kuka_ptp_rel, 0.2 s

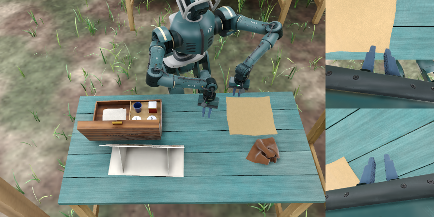R joints 101 31 -105 100 82 -83 106, 500 -144 139, 22 -17 -96, -60 -80 0, 20. L joints 108 27 -112 102 103 -75 32, 442 91 139, 0 1 -100, -60 -80 0, 20. Torso joints 370. Base. Camera 1300 -693 1558, -54 20 -82, 40 92 -4

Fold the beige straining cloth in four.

L: PTP_REL {A1 0.01, A2 0.05, A3 0.00, A4 0.04, A5 -0.01, A6 0.01, A7 -0.01}
SET_base({forward 4.6, left 26.5, turn_left 3.59})
